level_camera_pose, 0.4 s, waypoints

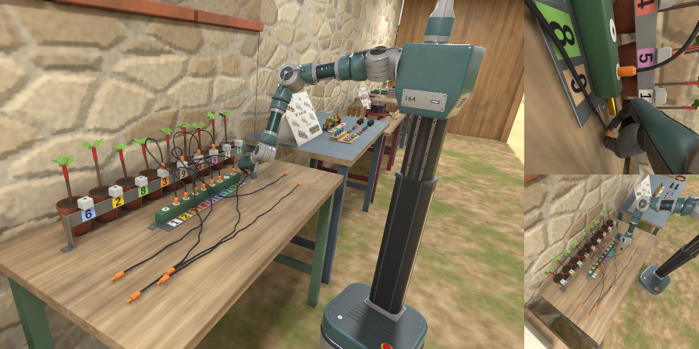R -30 544 1387, 20 74 64, -94 -4 34, 1, tips 14 36 125, 15 60 127, 6 43 74, -10 40 66, -21 39 59. Base. Camera 558, 2 37 93, 100 -6 0
R493636597520574564406496534001t500500500i500500500m500500500r500500500l500500500 B500500500

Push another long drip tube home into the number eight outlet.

R493637597521574564406497534000t503517493i504479491m500500495r500500495l501500495
